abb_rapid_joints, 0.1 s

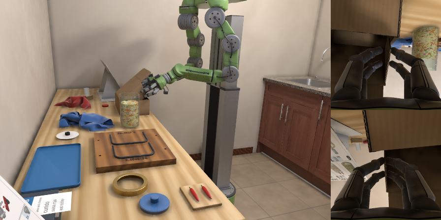R joints -32 -42 29 95 -71 -40 12, 480 -111 137, 98 -4 -21, 6 100 7, 0, tips 19 -8 146, 18 6 145, -18 6 146, -18 -7 145. L joints -27 -36 20 113 130 52 123, 473 114 137, 87 2 -48, -6 100 -6, 16, tips 19 17 146, 18 -15 146, -18 -15 146, -18 16 147. Torso joints 841. Base. Camera 797 1566 460, -29 -92 -28, -95 30 2
T_ROB_R: MoveAbsJ [-32.3,-41.8,28.9,94.5,-71.0,-40.0,11.9], vmax, fine, tool0;
T_ROB_R: g_MoveTo 0.0;
T_ROB_R: Set_thumb [18.6,-7.8,146.0];
T_ROB_R: Set_index [18.4,5.8,145.2];
T_ROB_R: Set_middle [-18.4,6.3,145.7];
T_ROB_R: Set_ring [-18.4,-7.2,145.4];
T_ROB_L: MoveAbsJ [-27.3,-36.5,20.0,112.9,129.5,52.4,123.0], vmax, fine, tool0;
T_ROB_L: g_MoveTo 15.9;
T_ROB_L: Set_thumb [18.5,16.9,146.5];
T_ROB_L: Set_index [18.4,-15.0,146.4];
T_ROB_L: Set_middle [-18.4,-15.4,146.4];
T_ROB_L: Set_ring [-18.4,16.2,146.9];
Set_torso [840.6];
Set_base [0.0,0.0,0.0];

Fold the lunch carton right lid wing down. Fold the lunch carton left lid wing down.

T_ROB_R: MoveAbsJ [-32.4,-41.7,28.8,94.5,-71.1,-40.0,12.1], vmax, fine, tool0;
T_ROB_R: Set_thumb [18.6,3.6,140.8];
T_ROB_R: Set_index [18.4,-9.2,137.4];
T_ROB_R: Set_middle [-18.4,-11.8,135.9];
T_ROB_R: Set_ring [-18.4,10.4,137.4];
T_ROB_L: MoveAbsJ [-29.6,-41.1,20.6,117.8,128.1,54.6,123.0], vmax, fine, tool0;
T_ROB_L: g_MoveTo 15.2;
T_ROB_L: Set_thumb [18.2,15.7,146.2];
T_ROB_L: Set_middle [-18.4,-15.5,146.3];
T_ROB_L: Set_ring [-18.4,15.2,146.7];
Set_base [0.0,-0.1,0.0];
